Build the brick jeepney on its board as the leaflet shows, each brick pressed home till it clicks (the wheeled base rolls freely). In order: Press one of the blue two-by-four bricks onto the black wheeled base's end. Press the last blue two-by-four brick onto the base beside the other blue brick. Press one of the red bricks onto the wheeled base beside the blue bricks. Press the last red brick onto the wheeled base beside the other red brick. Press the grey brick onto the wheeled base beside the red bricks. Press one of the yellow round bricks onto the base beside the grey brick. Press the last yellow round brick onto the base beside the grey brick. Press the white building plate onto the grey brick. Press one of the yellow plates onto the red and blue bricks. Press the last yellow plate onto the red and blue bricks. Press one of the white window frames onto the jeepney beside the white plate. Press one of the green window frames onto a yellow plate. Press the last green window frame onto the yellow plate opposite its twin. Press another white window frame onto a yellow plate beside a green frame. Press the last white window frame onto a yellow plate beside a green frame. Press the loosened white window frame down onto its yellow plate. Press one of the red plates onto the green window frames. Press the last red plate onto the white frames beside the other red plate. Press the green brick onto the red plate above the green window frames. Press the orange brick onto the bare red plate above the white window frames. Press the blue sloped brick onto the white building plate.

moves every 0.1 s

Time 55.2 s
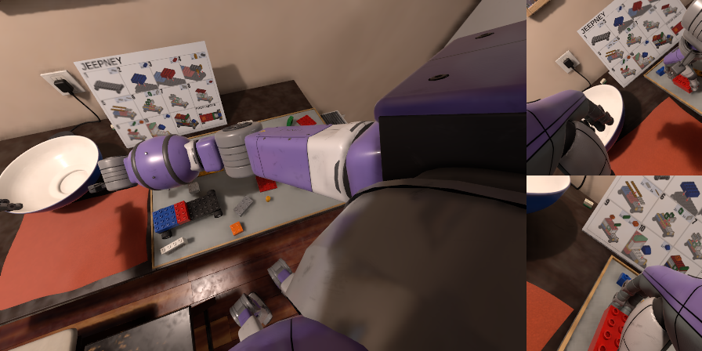C561 R409633323500600500471500596057t515510625i523581625m506582625r490541560e491569305 L370590266500600500519500402096t515512623i521394624m504394625r487393622e394532171 E459561

R500487500
Rr500501497
hold
hold
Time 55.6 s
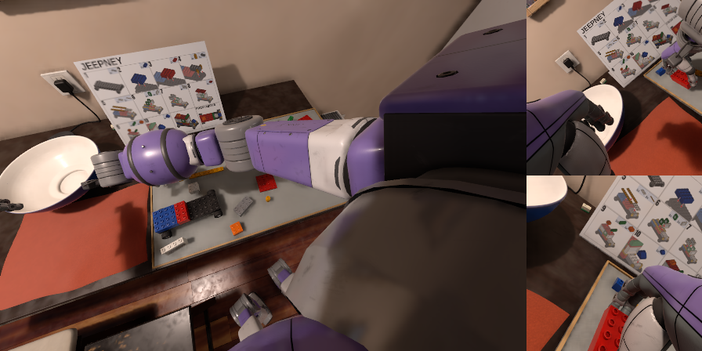C561 R409631323500600500471500596057t515510625i523581625m506582625r490542557e491568306 L370590266500600500519500402096t515512623i521394624m504394625r487393622e394532171 E459561

R507489495500499500500r500501499
R515479489
R525476481499498500500
R532477475499497500500
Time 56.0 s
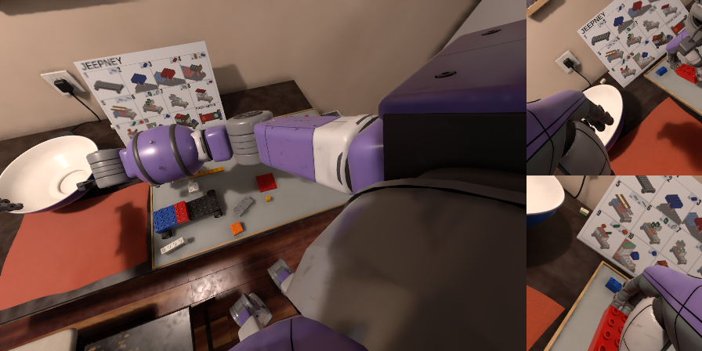C561 R414624319499600500469500595057t515510625i523581625m506582625r490543556e497569311 L370590266500600500519500402096t515512623i521394624m504394625r487393622e394532171 E459561

R537479471500496500500e528505518
R537482471500496500500e525504514
R539486470499496499500e524506510
R539491470499497499500e522507506
